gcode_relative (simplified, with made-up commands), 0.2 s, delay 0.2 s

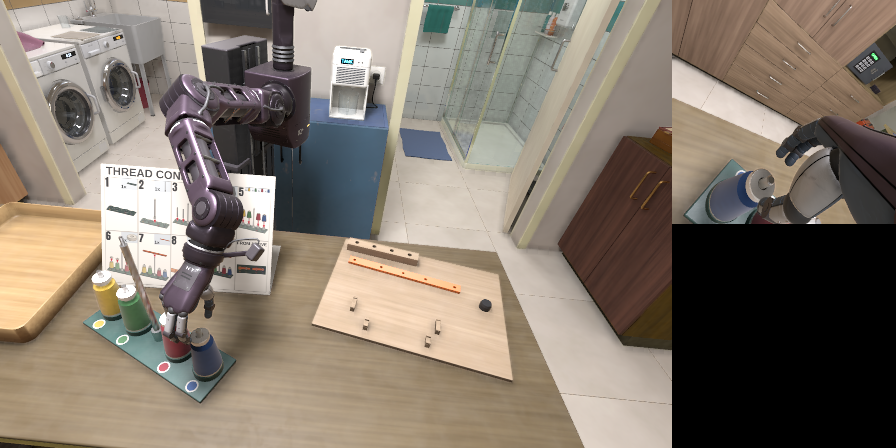R 239 -710 998, -2 -1 -100, -12 -99 1, 42, tips 12 12 104, 20 67 105, 5 67 106, -9 34 55, -18 33 50. Base. Camera 551 -989 1516, -22 76 -61, 94 33 7

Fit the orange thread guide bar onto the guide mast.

G91 G1 X0.7 Y2.5 Z7.0 A0.0 B0.0 C0.0 S35.8
M100 (thumb) -0.2 5.3 0.0
M100 (index) 0.0 -4.9 0.0
M100 (middle) 0.0 -4.9 0.0
